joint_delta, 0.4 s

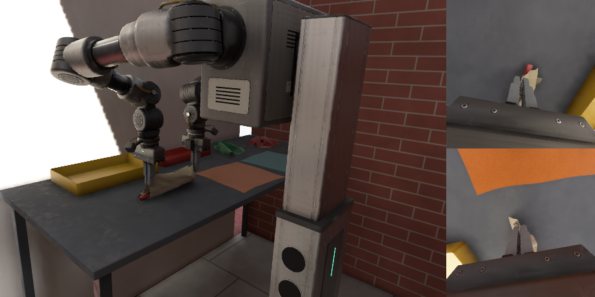R joints 84 14 -115 107 -66 -13 92, 425 -111 74, 0 0 -100, -100 0 0, 4. L joints 82 14 -113 107 -68 -15 92, 421 112 73, 0 0 -100, 100 0 0, 6. Torso joints 804. Base. Camera -392 718 448, 62 -75 -25, -76 -64 4

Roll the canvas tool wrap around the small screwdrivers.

R473497490490511475493498 L472497489501510469503499 B500500500
